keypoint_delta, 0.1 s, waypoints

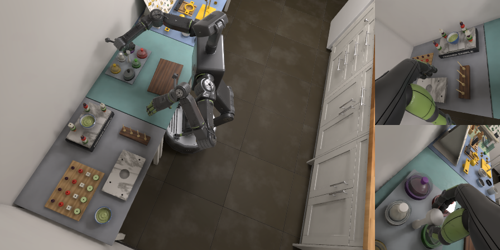R -253 1468 1216, 0 100 0, 32 0 95, 30, tips 15 24 124, 23 70 125, 6 69 125, -10 43 56, -22 42 51. L -3 1207 637, 0 100 1, 98 0 18, 96, tips 15 12 123, 21 -106 124, 4 -106 125, -13 -107 122, -28 -104 102. Base. Camera 1593, 11 91 41, 99 -12 0

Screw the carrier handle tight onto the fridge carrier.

R498501502530499491476499507t500498500i500503500m501503500r500499500l501499500 L500500501500500499500500499 B500500500
